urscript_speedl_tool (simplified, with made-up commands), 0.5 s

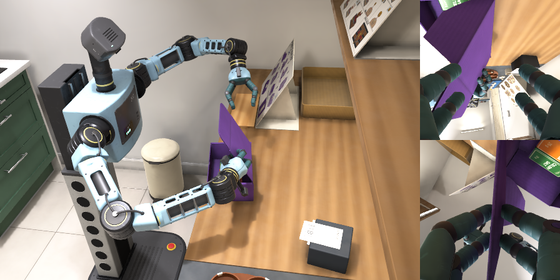R 56 815 1050, 30 19 94, -82 55 15, 2, tips 18 -1 129, 19 17 129, -19 17 127, -19 -3 130. L 80 729 1262, 7 71 -70, 99 -12 -3, 60, tips 18 38 131, 19 -38 131, -19 -38 131, -19 38 131. Base. Camera 1838, -3 58 82, 100 6 0

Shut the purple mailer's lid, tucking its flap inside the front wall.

right: speedl(in_tool([-0.001, 0.000, 0.000, 0.00, 0.00, 0.00]), a=5)
right: rq_move(255)
right: set_thumb([0.000, 0.000, 0.000])
right: set_index([0.000, 0.000, 0.000])
right: set_middle([0.000, 0.000, 0.000])
right: set_ring([0.000, 0.000, 0.000])
left: speedl(in_tool([-0.142, -0.023, 0.065, -0.18, 0.63, 0.15]), a=5)
left: rq_move(119)
left: set_thumb([0.000, 0.000, 0.000])
left: set_index([0.000, 0.000, 0.000])
left: set_middle([0.000, 0.000, 0.000])
left: set_ring([0.000, 0.000, 0.000])
set_base([0.000, 0.000, 0.000])
